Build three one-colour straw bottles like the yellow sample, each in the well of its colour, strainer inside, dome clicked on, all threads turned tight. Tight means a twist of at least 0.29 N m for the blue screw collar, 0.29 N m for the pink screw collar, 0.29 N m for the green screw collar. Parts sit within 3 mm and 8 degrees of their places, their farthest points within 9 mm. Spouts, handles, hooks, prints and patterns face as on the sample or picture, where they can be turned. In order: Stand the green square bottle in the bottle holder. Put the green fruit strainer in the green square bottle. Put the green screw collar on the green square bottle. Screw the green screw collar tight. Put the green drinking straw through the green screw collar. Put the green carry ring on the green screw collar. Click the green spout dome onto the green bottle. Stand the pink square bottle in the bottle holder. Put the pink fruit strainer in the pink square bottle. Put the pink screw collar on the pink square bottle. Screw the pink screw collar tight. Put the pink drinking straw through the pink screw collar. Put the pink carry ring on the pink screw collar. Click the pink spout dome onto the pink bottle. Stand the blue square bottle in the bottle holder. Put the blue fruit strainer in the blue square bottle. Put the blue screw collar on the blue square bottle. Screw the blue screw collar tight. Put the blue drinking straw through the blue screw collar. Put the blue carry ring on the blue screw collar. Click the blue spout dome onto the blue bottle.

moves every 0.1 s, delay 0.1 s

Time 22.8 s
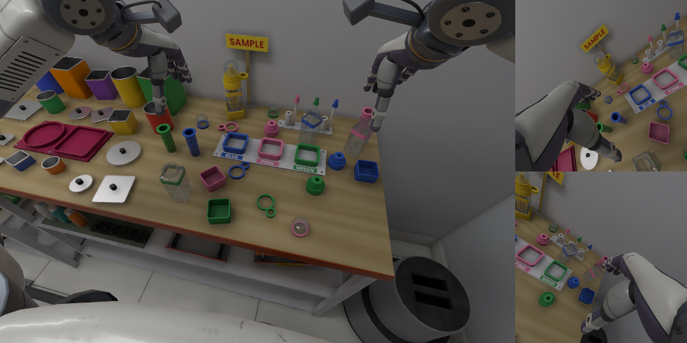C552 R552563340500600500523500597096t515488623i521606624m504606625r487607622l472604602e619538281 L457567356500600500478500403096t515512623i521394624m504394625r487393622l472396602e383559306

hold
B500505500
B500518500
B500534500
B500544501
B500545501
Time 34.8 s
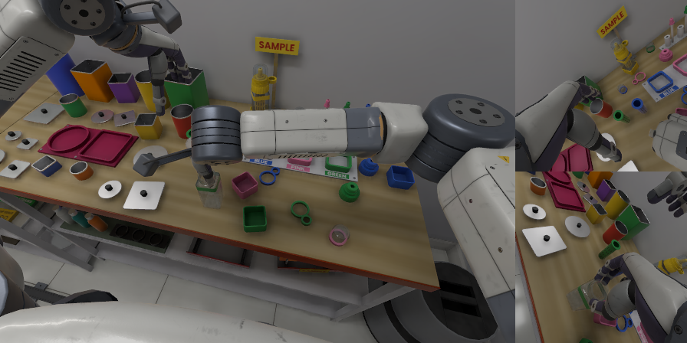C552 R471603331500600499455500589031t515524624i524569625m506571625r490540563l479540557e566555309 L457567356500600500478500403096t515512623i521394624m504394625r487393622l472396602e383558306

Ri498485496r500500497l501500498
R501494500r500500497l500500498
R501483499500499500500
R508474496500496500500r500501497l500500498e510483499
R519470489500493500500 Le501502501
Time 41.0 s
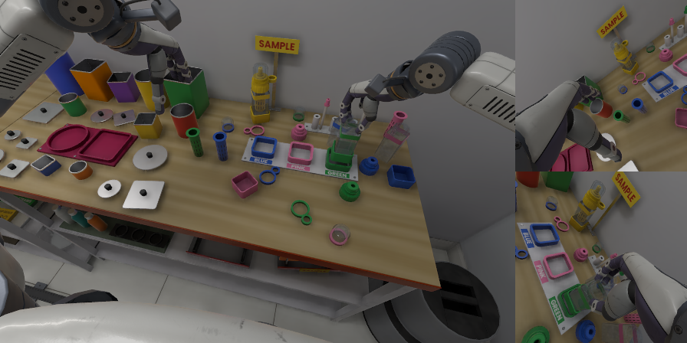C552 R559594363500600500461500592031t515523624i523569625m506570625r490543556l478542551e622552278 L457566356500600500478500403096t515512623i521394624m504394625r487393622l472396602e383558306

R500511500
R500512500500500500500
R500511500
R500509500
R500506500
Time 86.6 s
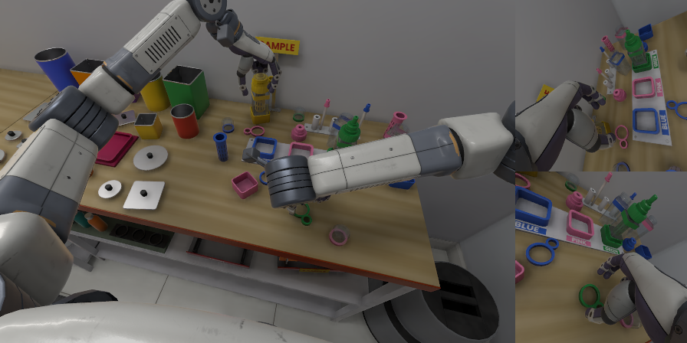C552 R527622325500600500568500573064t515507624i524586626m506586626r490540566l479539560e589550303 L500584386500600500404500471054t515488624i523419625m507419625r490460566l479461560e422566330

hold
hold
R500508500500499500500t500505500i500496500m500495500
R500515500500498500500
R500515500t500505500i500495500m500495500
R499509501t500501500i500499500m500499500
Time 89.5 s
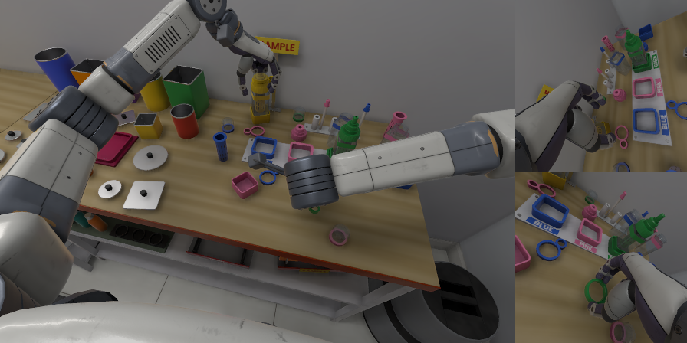C552 R529617327500600500544500590041t515518624i523574625m506573625r491540559l479539553e596544300 L500584386500600500404500471054t515488624i523419625m507419625r490460566l479461560e421566330

R507482509500480500500
R508483510500481500500r499501499l500501499e522484482
R508483510500481501500e523485480
R509484510500481501500e523488479
R509484510500480500500r500501499l500501499
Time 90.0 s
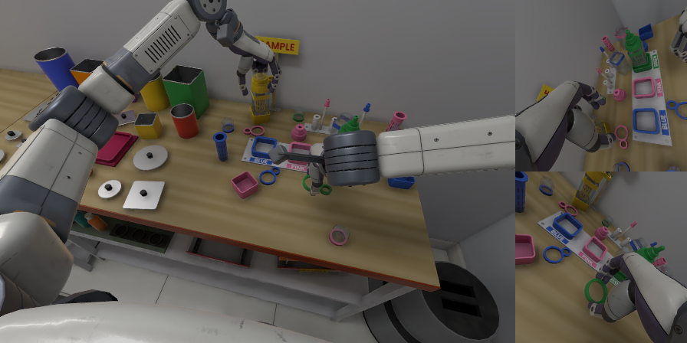C552 R533608331500600500510500599041t515518624i523574625m506573625r490541557l479541552e608536291 L500584386500600500404500471054t515488624i523419625m507419625r490460566l479461560e422566330

R509484511500480500500
R509484512500480500500
R509484512500480500500
R509484511500480500500
R509484511500480501500
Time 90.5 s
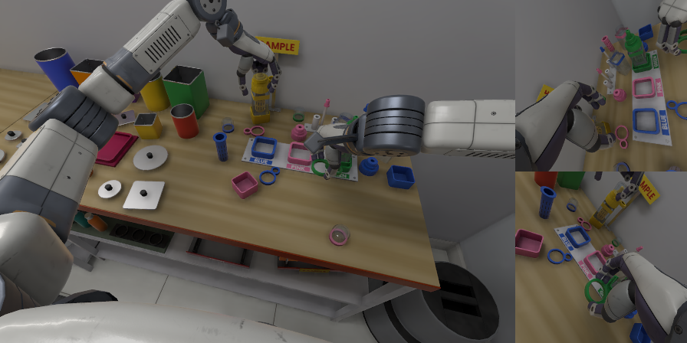C552 R537600337500600500475500597041t515518624i523574625m506573625r490542556l478541551e617533281 L500584386500600500404500471054t515488624i523419625m507419625r490460566l479461560e421566330

R510485511500480501500e509493486
R510485512500480500500
R510485512500480500500
R510484512500480500500
R510485511500480500500
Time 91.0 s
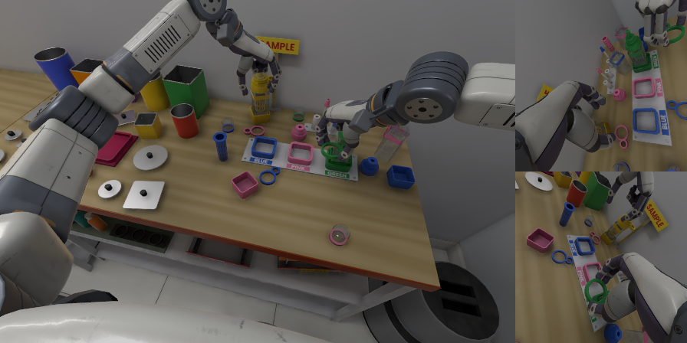C552 R542592343500600500444500583041t515518624i523574625m506573625r490542556l478541551e622530275 L500584386500600500404500471054t515488624i523419625m507419625r490460566l479461560e422566330

R509486511500480500500
R510486512500480500500
R510486512500480500500
R510486512500480500500
R510487513500480500500
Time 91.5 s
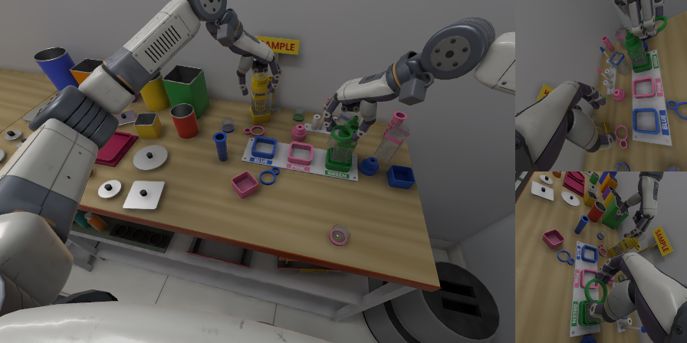C552 R547585349500600499419500558041t515518624i523574625m506573625r490542556l478541551e623534275 L500584386500600500404500471054t515488624i523419625m507419625r490460566l479461560e422566330

R510487513500480500500
R510488513501480500500e489503514
R511488514501480500500
R512489514500480500500
R512492515500480500500
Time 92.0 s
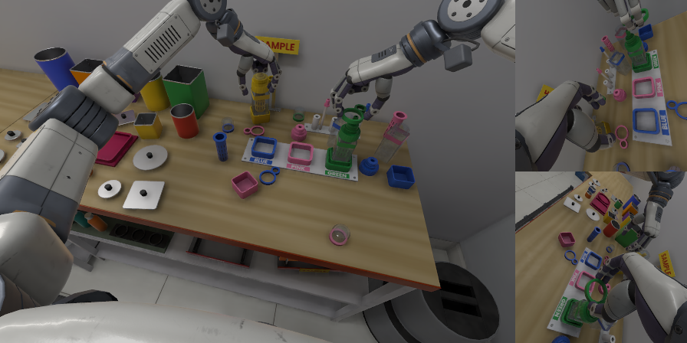C552 R553578356499600500404499527041t515518624i523574625m506573625r490542556l478541551e618537281 L500583386500600500404500471054t515488624i523419625m507419625r490460566l479461560e422566330

R513496516500480499500
R512502514500480499500
R509510511500480500500
R506514507500482500500
R503514504500486499500
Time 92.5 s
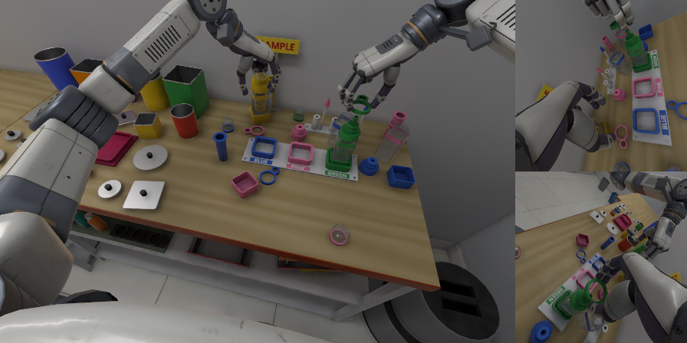C552 R558579362499600500400499492041t515518624i523574625m506573625r490542556l478541551e608541291 L500583386500600500404500471054t515488624i523419625m507419625r490460566l479461560e422566330

R501510502500491499500e490501507
hold
R500501500500499500500
Rt500509499i500496500r500501500
hold
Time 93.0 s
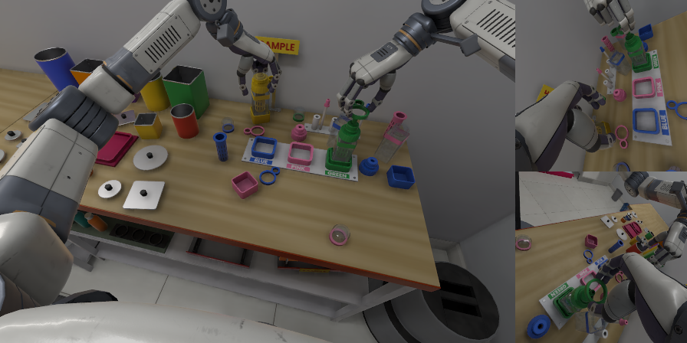C552 R559582363500600499402500481041t515518624i523574625m506573625r490542556l478541551e603542295 L500584386500600500404500471054t515488624i523419625m507419625r490460566l479461560e422566330

R500501500500499500500
R500508500501497499500
R500515500502496499500t500508499
R500518500502497499500t500507499i500497499m500496499r500500501l500500501
R501517500
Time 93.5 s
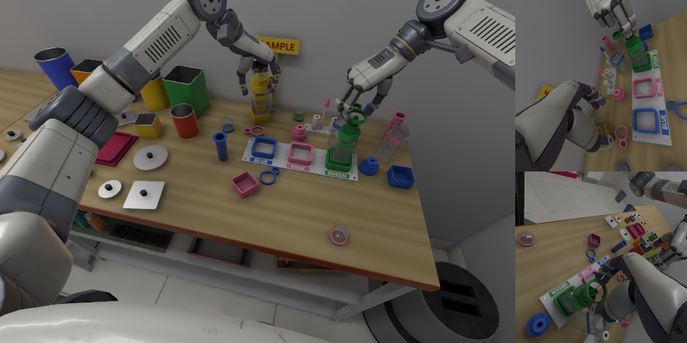C552 R559586363501600501403501477041t515518624i524574626m506573625r490543556l478541551e603544295 L500584386500600500404500471054t515488624i523419625m507419625r490460566l479461560e422566330

R500514500r500499502l501500502
R500513500i499496500
R500511500t500509499l501500500
R500511500i499495499m500495498r500501499l500500499
R500509500m500495499r500501498
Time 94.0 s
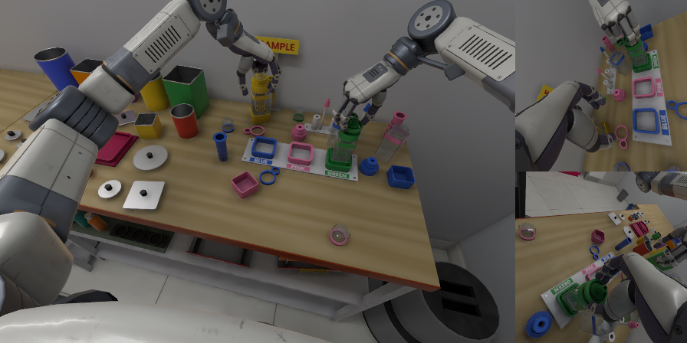C552 R559593363501600502403501477041t515518624i524574626m506573625r490542558l479541552e604548295 L500584386500600500404500471054t515488624i523419625m507419625r490460566l479461560e422566330

R500507500t501507499i500497499m500497499
Rt501508499m500497499r499500500
Rt501509499i500497500m500496499
R500501500t501510499i500496500
Rr500500499
hold
Rt501505500i499498500m500498500 L505504504501500500500
R500500500t500499500i499500500m500499500r500500501 L513509510504500501500
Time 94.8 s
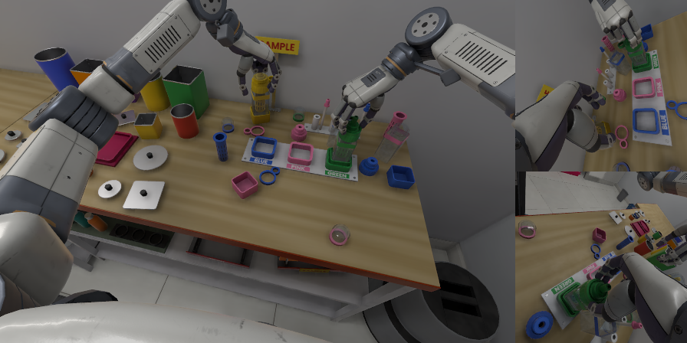C552 R559595363501600502403501477041t515517624i524573626m507573625r490543557l478541552e604549295 L500584386500600500404500471054t515488624i523419625m507419625r490460566l479461560e422566330

R500499500t500498500i500502500m500502500 L523517517506500502500
R501497501t500496500i500504500m500504500 L531522524508500503500
R501490501t500493500i500509500m500509500r500500502l500499501e499492501 L536526527510500503500
R500477500t500495500m500508500r500500503l500499504e499487500 L538527528511500503500
R503467499500503500500t500498500r500498506l500499503e502481497 L537527528511500503500
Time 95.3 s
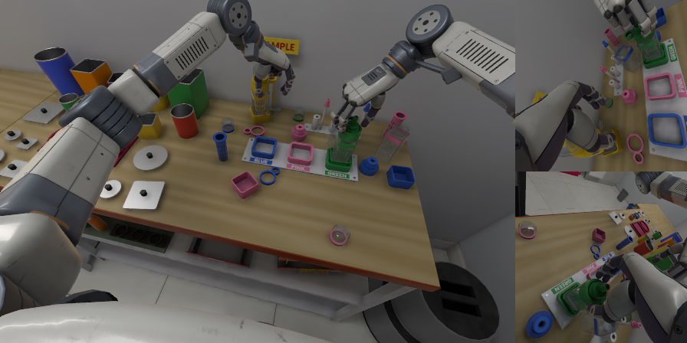C552 R559594363501600502403501477051t515513625i524578626m507578625r490542558l478541552e604548295 L512592396497599511404500471054t515488624i523419625m507419625r490460566l479461560e433567332

R510463499500508500500r500499504l501498503 L536527527511500503500
R520463500500514500500l501498503 L536528527511500503500
R528469499499518501500r500500502l501499503 L536530527511500503500
R532473499499519501500r500500502 L530530523510500503500
R534475499500519500500 L522527516509500502500
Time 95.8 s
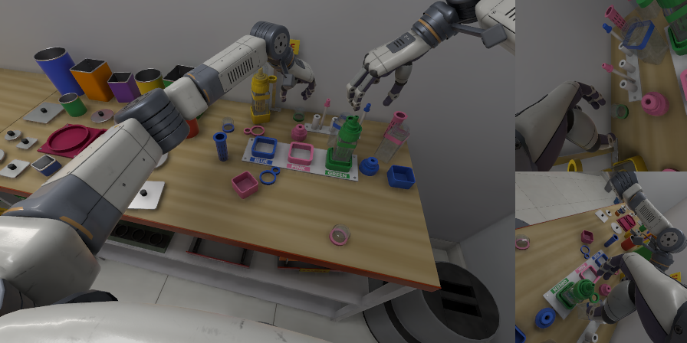C552 R566576363501600501400501494058t515510625i524583626m507583625r490541564l479538557e609539291 L530606410491596528404500471054t515488624i523419625m507419625r490460566l479461560e456568333

R533476500500519500500r500499501l500500501e517486481 L512519509506500501500
R533476499500519500500r500499501 L504510504
R534476499500520500500l500501501
R535477499500520500500
R536478500500519500500
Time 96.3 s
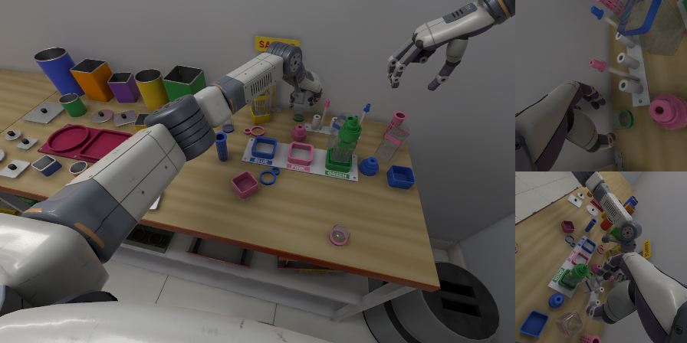C552 R583564363501600500404501528058t515510625i524583626m507583625r490540566l479539559e617534281 L536615415489593536404500471054t515488624i523419625m507419625r490460566l479461560e466569331

R537480500500519500500
R533486499500517500500
R526495499500514500500e508495487
R517501500500510500500
R508501500
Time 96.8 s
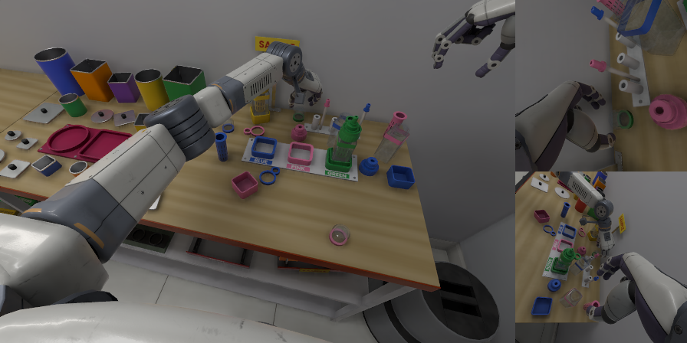C552 R600556363500600500417500556058t515510625i524583626m507583625r490540566l479539559e622530274 L536615415489593536404500471054t515488624i523419625m507419625r490460566l479461560e466569331

hold
hold
hold
L500514501t500495500i500505500m500505500
L500527501500499500500
L500529500t500495500i500505500m500505500
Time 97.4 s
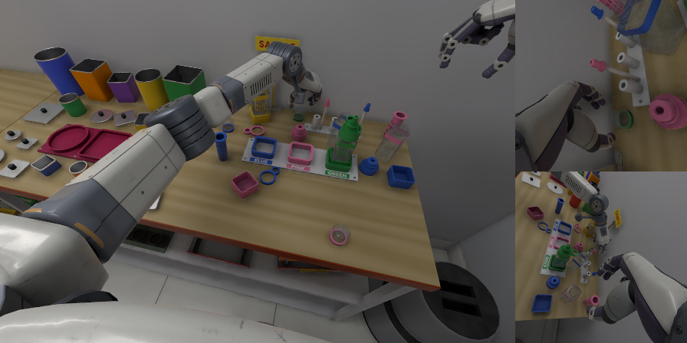C552 R602556362500600500420500559058t515510625i524583626m507583625r490540566l479539559e623530273 L536616415489593536404500471052t515487624i523420625m506420625r490460566l479461560e466570330

L500520500t500496500i500505500m500505500
L500510500t499496500i500505500m500505500
Lt499496500i500505500m500505500
Lt500496500i500505500m500505500
Lt500501500i500505500m500501500
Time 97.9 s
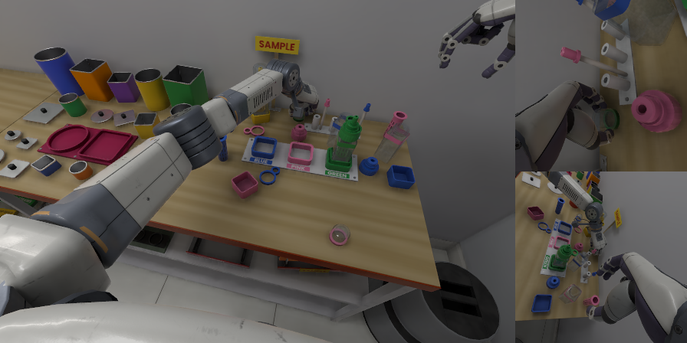C552 R602556362500600500420500559058t515510625i524583626m507583625r490540566l479539559e623530273 L536625415489593536404500470037t515480624i523428626m506428625r490460566l479461560e469573329

Lt501494499i500503499m500503499
Lt501482496i499506498m500507497r500500497l500500498
Lt503471492i499511497m499512496l501500497
Lt503471492i499513497m499513496r500500497
Li499514496m499514495r500500497l501499497
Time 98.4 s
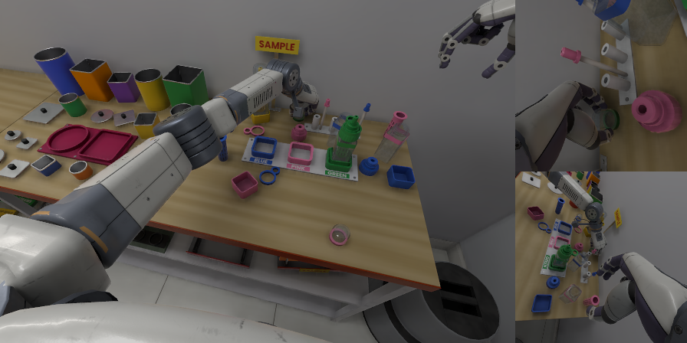C552 R602556362500600500419500559058t515510625i524583626m507583625r490540566l479539559e623530273 L536625415489593536404500470033t515478624i524430625m506430625r490460564l479461558e469573329

L500493500m500515495r500500497
L500481500500498500500r500500497l500500498
L501466497500496500500t502472491r500500497l500500498
L503456493500493500500e486482508
L506451487500492500500m499514495r500499497l500499498e486479508
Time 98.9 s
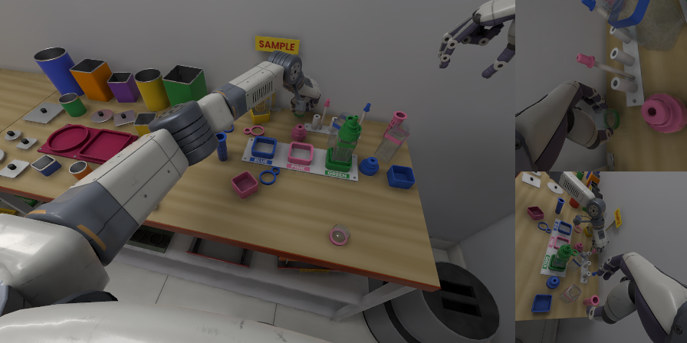C552 R602556362500600500419500559058t515510625i524583626m507583625r490540566l479539559e623530273 L536618415488593536405500468032t515478624i524431625m507430625r490460560l479460554e466571330

L509451481500491500500
L512455475500491500500
L515458470500490500500r499499499l500499499
L516462467500490500500
L517466463500491500500
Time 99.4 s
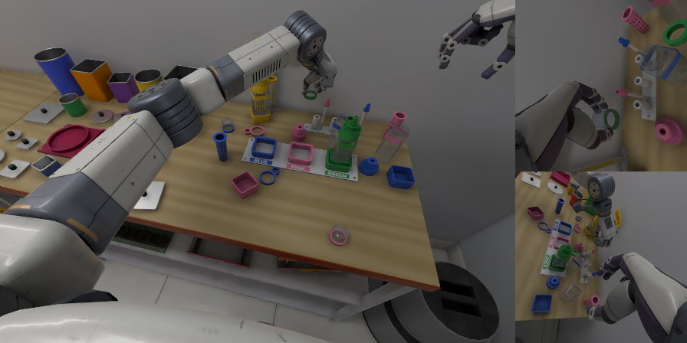C552 R602556362500600500420500559058t515510625i524583626m507583625r490540566l479539559e623530273 L541595405483593534411500453032t515478624i524431625m506430625r490459557l478459552e461562333

L518470461499491500500r500498499
L520472458499491500500
L521475457499491500500e516483498
L521477456500490501500
L521483455500490501500
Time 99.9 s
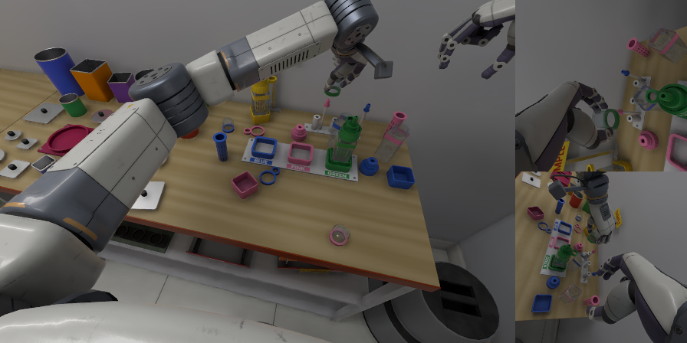C552 R602556362500600500419500559058t515510625i524583626m507583625r490540566l479539559e623530273 L550579384478593530420501440032t515478624i524431625m506430625r490457556l478458551e465556333

Re500501500 L522490454500491500500e522486494
Re500501499 L519502461500492500500e516483495
L512514475500493500500e509486497
Re500500500 L505518488499495500500e505494498
L501511497
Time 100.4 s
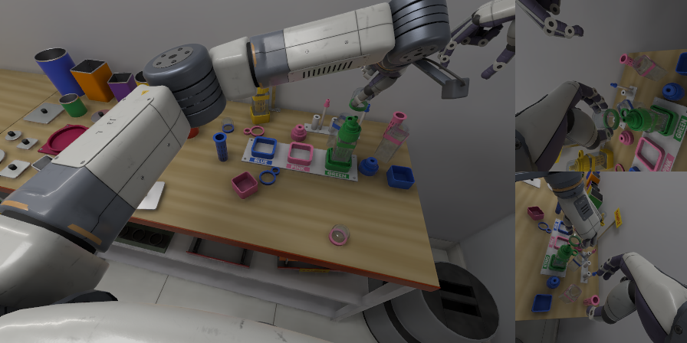C552 R602557362500600500420500559058t515510625i524583626m507583625r490540566l479539559e623530273 L560578364473592527430501428032t515478624i524431625m506430625r490457556l478458551e474549330

L500504500t504472491i497514496
hold
hold
L499506499499500499500e496497501
L499513500498500498500e493497502
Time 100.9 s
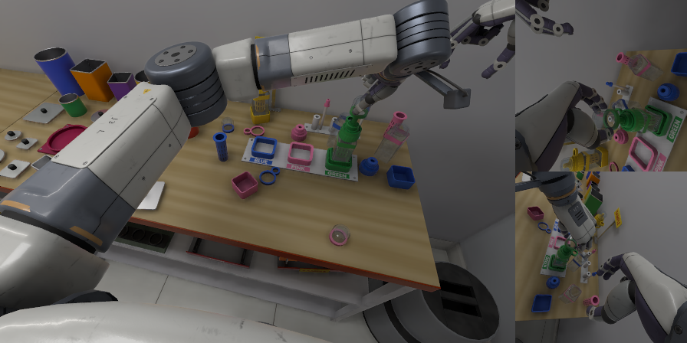C552 R602556362500600500419500559058t515510625i524583626m507583625r490540566l479539559e623530273 L560579363473593526432500427032t516478624i523431625m506430625r490457556l478458551e474548330

L499517501e493501502
L499517500
L500516499
L500512499t502472492
L500511500
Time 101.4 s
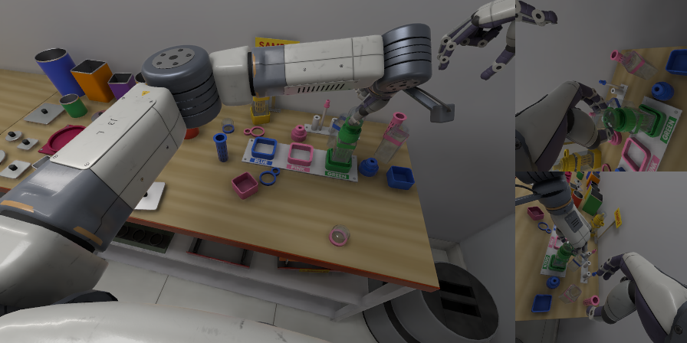C552 R602557362500600500420500559058t515510625i524583626m507583625r490540566l479539559e623530273 L560588363474594524432500427032t516478624i523431625m506430625r490457556l478458551e472549331

L500512500
L500513500
L500514500
L500514501
L500512501
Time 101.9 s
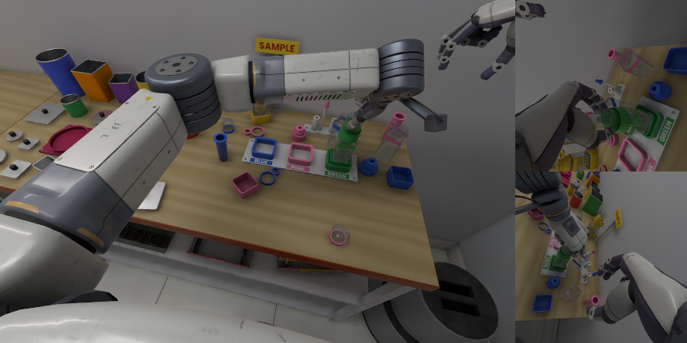C552 R602557363501600500419500559058t515510625i524583626m507583625r490540566l479539559e623530274 L560591363475593525432501427032t514478624i523431625m506430625r490457556l478458551e473552332

L500506501
L499500501
L499500501
R500500501
hold
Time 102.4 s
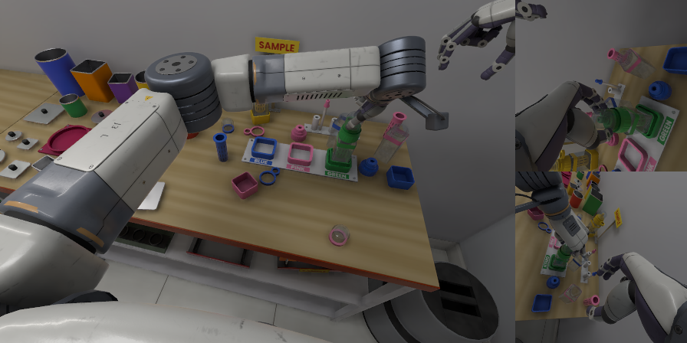C552 R602557362500600500420500559058t515510625i524583626m507583625r490540566l479539559e623530273 L560591363474594524432500427032t514478624i523431625m506430625r490457556l478458551e472551331

hold
Lt503471491
R499506502t501503500i500499500m500499500 L500500500t501485497i500507499m500507498
R497517504t501507500i500497500m500497500r500500498l500500499 L500499500t501500500i500501500m500501500
R495529506500499500500t500502500i500499500m500499500r500500501l501500500 L500498500t500502500i500498500m500498500
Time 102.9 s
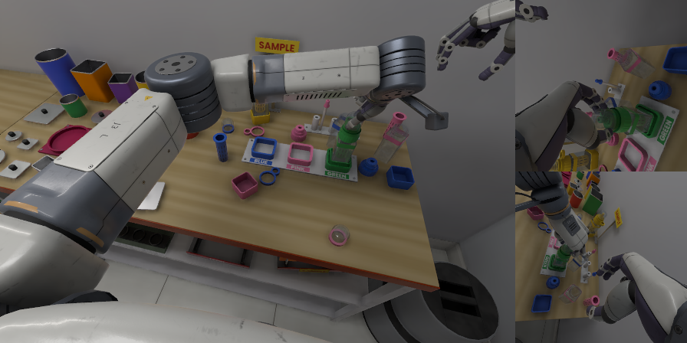C552 R602558363500600500419500559056t515512625i524583626m507583625r490540566l479539559e623531273 L560591363474594524432500427033t514478624i523431625m506430625r490457556l478458551e472551331

R493539509t500506500i500496500m500496500r500500499l500500499 L500497501t500504500i499496500m500496500
R492544510500499500500t500498500i500499500m500499500r500500501l500500501 L500489501t500506500i500492500m500492500r500501502l500501502
R491546510500498500500t500498500 L500476500i500492500r500500504l500501504
R492545509e497518507 L491468503499497499500t501503500i501496500r500501504l500501503e493480502
R493545509500499500500e496516508 L474467509498493497500t501500500m500499500r500503504l501502503
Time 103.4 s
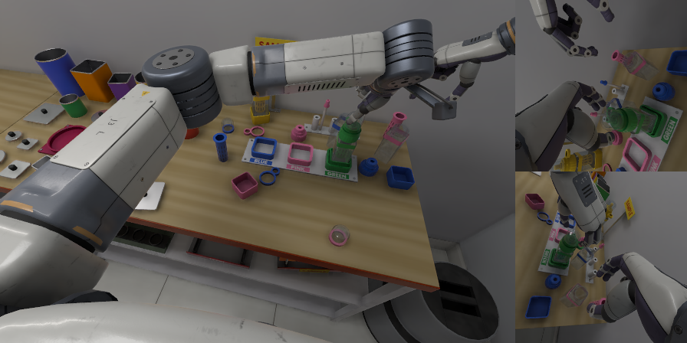C552 R598579367500600500418500557051t515514625i524580626m507580625r490540566l478539560e623540276 L560584363474594524432500427049t514486625i523422625m506422625r490457559l478460554e472549331

R494542507500499500500 L458470515497490496500r500503504l501502503
R495533506 L449479518496489495500t500499500r500501505l501501504
R497523503500499500500 L445486519496488495500
L445490519496488495500r500500502
L445492518497489496500r500500501e454500502
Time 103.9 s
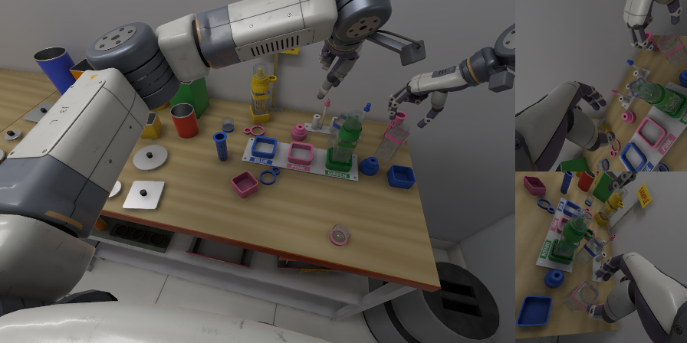C552 R596595370500600500417501556052t515513625i524580626m507580625r490540566l478539560e622547278 L537572370479597515447501415048t515485624i524422625m506421625r490460565l479461559e456543334

L444494519497489496500
R500500500 L444495519497489495500
L443496520497488495500
L444496520498488495500
L445497519498489495500e458502490
